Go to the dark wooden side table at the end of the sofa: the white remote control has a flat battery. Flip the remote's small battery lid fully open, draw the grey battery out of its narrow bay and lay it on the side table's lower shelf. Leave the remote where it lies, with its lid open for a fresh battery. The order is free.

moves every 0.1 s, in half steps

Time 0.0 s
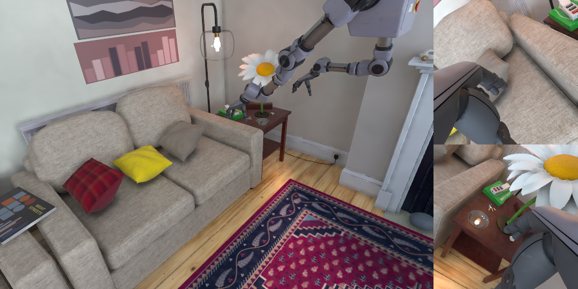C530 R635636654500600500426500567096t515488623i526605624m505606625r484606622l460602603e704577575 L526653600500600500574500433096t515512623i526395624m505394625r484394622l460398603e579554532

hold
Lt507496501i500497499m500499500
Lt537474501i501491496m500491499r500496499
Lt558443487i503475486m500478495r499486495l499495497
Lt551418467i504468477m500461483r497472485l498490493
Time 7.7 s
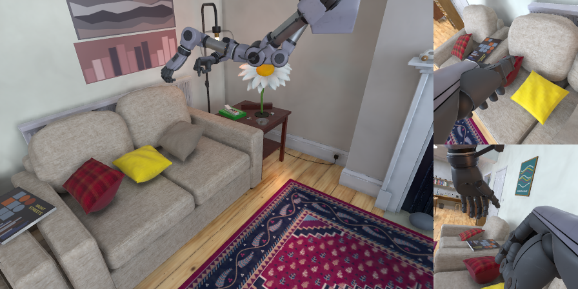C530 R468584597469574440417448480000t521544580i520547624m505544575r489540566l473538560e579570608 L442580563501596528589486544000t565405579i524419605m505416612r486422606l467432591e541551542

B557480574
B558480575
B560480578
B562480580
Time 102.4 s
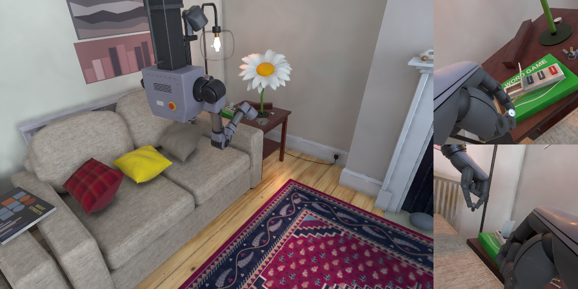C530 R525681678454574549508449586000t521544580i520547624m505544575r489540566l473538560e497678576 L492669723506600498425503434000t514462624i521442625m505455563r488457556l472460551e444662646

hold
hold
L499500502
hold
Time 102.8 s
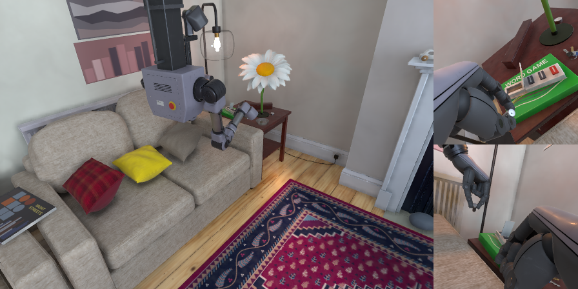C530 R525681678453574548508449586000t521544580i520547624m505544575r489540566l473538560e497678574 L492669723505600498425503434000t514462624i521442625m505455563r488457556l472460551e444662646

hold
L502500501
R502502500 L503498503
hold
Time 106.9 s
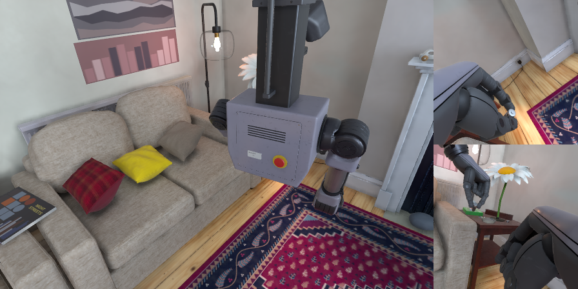C530 R626682547451574546504449586000t521544580i520547624m505544575r489540566l473538560e603678442 L591669591505600499428503431000t516463625i521442625m505455562r488457556l472460551e546662512

hold
hold
hold
R501502494 L496504499
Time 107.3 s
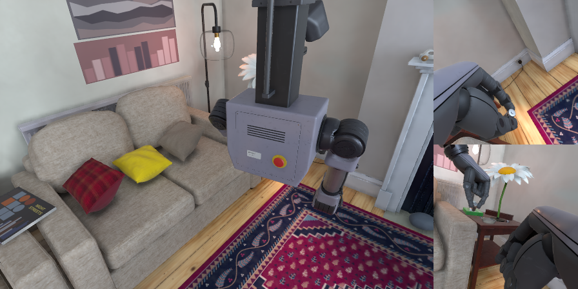C530 R626682547451574546504449586000t521544580i520547624m505544575r489540566l473538560e603678442 L591668591505600499428503431000t516463625i521442625m505455562r488457556l472460551e546662512

R501518469497500497500 L469520499503494503500t501491497i499508497
R501534442494502493500 L438538498505490505500t501492497i499507497m500500501
R500542424492502492500 L422550494506488507500i499507498
R499544420492500492500 L421550494506488507500t502493498i500506498
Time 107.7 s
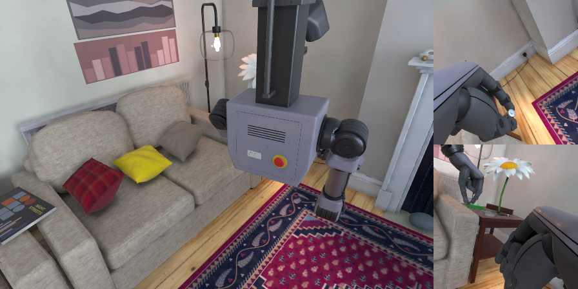C530 R626688537454577544503452588000t521544580i520547624m505544575r489540566l473538560e602680432 L580675591502600502432503427000t515463624i521442625m505455563r488457556l472460551e539668508

R503540425492500492500 L425546497506488507500m500500501r500500501l500500501
R506540431492502492500 L426546501506488509500
R504540429492502494500 L426548499506488509500m500500501
R501542426490500494500 L425550495508486508500
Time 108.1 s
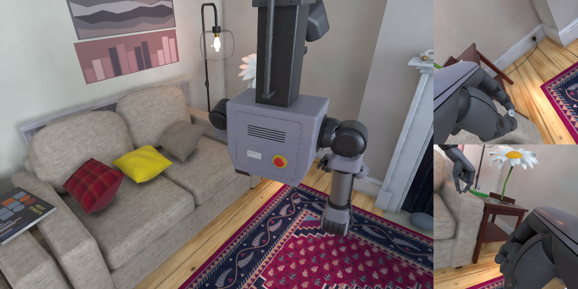C530 R628696521459582540501457590000t521544580i520547624m505544575r489540566l473538560e603681415 L564685590497600506439503421000t515464624i521442625m505455564r488457557l472460552e526675503

R498542424492500492500 L426550491508486508500r500500501
R497540427492502492500 L433548487508486508500m500501501
R493538428492502492500 L436548482508484508500t501493498
R489536427491500490500 L437552478509482510500
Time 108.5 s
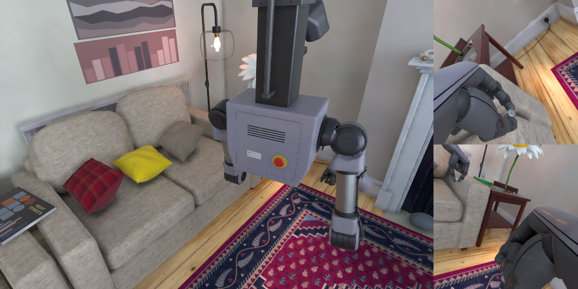C530 R627705505465587535499462593000t521544580i520547624m505544575r489540566l473538560e602678397 L548696588490599511448504415000t515464624i521442625m505456565r488457558l472460552e513680493

R485536428489500490500 L440554471509482510500
R480534427490502492500 L443554466509482512500
R477532429490502492500 L448552461511480512500
R475530428491502490500 L452554456511478512500
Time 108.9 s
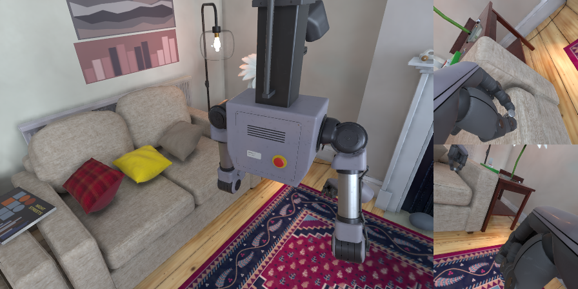C530 R623713488471591529498469595000t521544580i520547624m505544575r489540566l473538560e598673383 L535707581480597516460507409000t515463624i521442625m505456565r488457558l472460552e506681479

R471528429491502490500 L455556451512476514500t502491497i499508497m500499499r500500499
R466530428489502490500 L456558447512476516500
R464528428489500490500 L457558442514476515500t502490497i499509497m500499498l500500499
R462528427489500490500 L458556444513476513500t502489497r500500499
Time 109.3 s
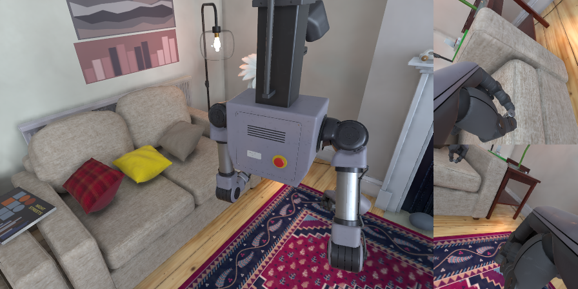C530 R617719473479595523497476597000t521544580i520547624m505544575r489540566l473538560e588665371 L525719570467592520476512404000t515463624i521442625m505455564r488457557l472460552e504680463

R462528427489502490500 L458558444513476513500i499510496
R466526434489502490500 L458556444514476515500t503488496i499512495
R478516460 L458558444512474516500
R492506485 L458558446512474514500t503486495i499513495
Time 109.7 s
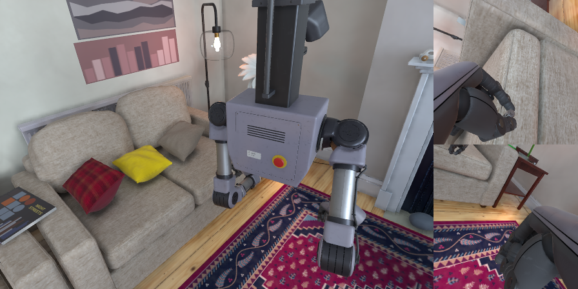C530 R610724459485597517496483598000t521544580i520547624m505544575r489540566l473538560e577657364 L516732557454586520492519402000t514463624i521443625m505455563r488457556l472460551e501677453

L461556450513476513500i499512495
L462552452513478513500
L474530469508486508500
L489510488
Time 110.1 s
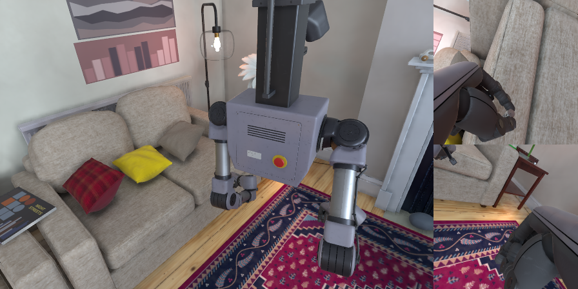C530 R611724459485597516496483598000t521544580i520547624m505544575r489540566l473538560e578657364 L508741547443580520504527404000t514463624i521443625m505455563r488457556l472460551e499676450

Lt504489496i499510496
Lt503493498i499506498
Lt503494498i499505498m500500501
Lr500500501l500500501
